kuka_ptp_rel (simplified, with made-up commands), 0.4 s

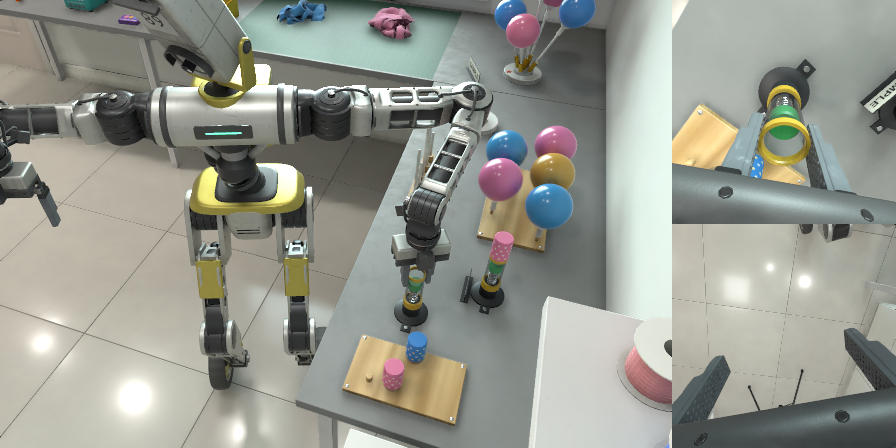R joints 81 89 -50 124 -71 115 -140, 283 -370 318, 0 0 -100, 0 100 0, 110. L joints 81 97 -94 126 -97 79 -142, 290 396 123, 0 0 -100, -13 99 0, 39. Torso joints 414. Base. Camera 1044 206 1030, -72 2 -70, 3 100 -1

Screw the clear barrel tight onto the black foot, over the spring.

L: PTP_REL {A1 -0.02, A2 -0.08, A3 0.03, A4 -0.02, A5 -0.02, A6 0.10, A7 1.11}
L: GRIP(51.4)
